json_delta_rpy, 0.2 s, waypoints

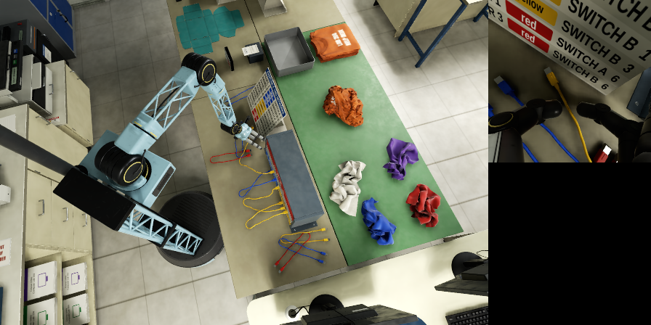R 696 -201 36, 42 -22 -88, -28 -95 11, 20, tips 0 -23 158, 30 125 157, 0 21 160, -30 122 160. Camera -26 -639 1659, 30 22 -93, 48 -88 -5

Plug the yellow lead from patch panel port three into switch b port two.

{"arm": {"position": {"x": 0.1, "y": 1.0, "z": -21.2}, "rotation": {"roll": 0.0, "pitch": -0.2, "yaw": 0.0}, "thumb": {"thumb_x": 0.0, "thumb_y": 0.3, "thumb_z": -0.1}, "index": {"index_x": 0.0, "index_y": 0.0, "index_z": 0.1}, "middle": {"middle_x": 0.0, "middle_y": 0.4, "middle_z": 0.5}, "ring": {"ring_x": 0.0, "ring_y": 4.0, "ring_z": -4.0}}}
